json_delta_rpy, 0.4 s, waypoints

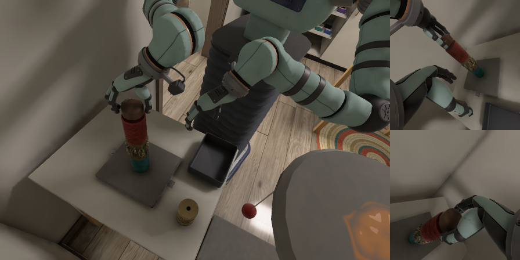R 575 -58 310, 1 3 -100, 67 -74 -1, 55, tips 13 5 104, 17 73 105, 3 73 105. L 453 68 273, 0 0 -100, -91 41 0, 70, tips 13 2 105, 18 -81 105, 4 -80 105. Base. Camera 766 217 672, -54 -28 -79, -62 77 15

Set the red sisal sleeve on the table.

{"right": {"position": {"x": 0.3, "y": 2.8, "z": 0.0}, "rotation": {"roll": -1.4, "pitch": 0.6, "yaw": -33.4}, "thumb": {"thumb_x": -0.8, "thumb_y": 0.0, "thumb_z": 0.0}, "index": {"index_x": 0.9, "index_y": 0.3, "index_z": 0.0}, "middle": {"middle_x": 0.0, "middle_y": 0.2, "middle_z": 0.0}}, "left": {"position": {"x": 0.0, "y": 0.2, "z": 0.0}, "rotation": {"roll": -0.1, "pitch": 0.0, "yaw": 0.0}, "grip": 0.86, "thumb": {"thumb_x": 0.1, "thumb_y": -0.3, "thumb_z": -0.6}, "index": {"index_x": 0.0, "index_y": -0.2, "index_z": -0.5}, "middle": {"middle_x": 0.0, "middle_y": 0.0, "middle_z": -0.7}}, "base": {"forward": 0.1, "left": -0.1, "turn_left": 0.0}}
